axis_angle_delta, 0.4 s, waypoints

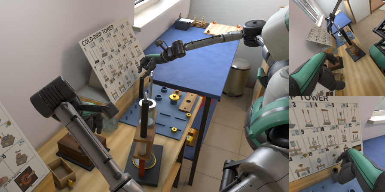R 620 -342 951, 37 44 -82, 77 -63 0, 21, tips 15 22 124, 15 72 126, 6 43 74, -10 41 66, -21 39 59. L 490 298 1100, 0 0 -100, -21 98 0, 66, tips 15 -6 124, 24 -86 125, 6 -87 126, -10 -40 66, -21 -39 60. Base. Camera 186 704 1565, 31 -78 -55, -92 -40 4

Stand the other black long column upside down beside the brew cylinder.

right position: 0.0 0.1 -2.8; rotation: 0.10 0.97 -0.21 0.5; gripper: 2.1; thumb: 0.0 0.0 0.0; index: 0.0 0.0 0.0; middle: 0.0 0.0 0.0; ring: 0.0 0.0 0.0; little: 0.0 0.0 0.0
left position: 0.0 0.0 0.0; thumb: 0.0 0.0 0.0; index: 0.0 0.0 0.0; middle: 0.0 0.0 0.0; ring: 0.0 0.0 0.0; little: 0.0 0.0 0.0
base: 0.0 0.0 0.0
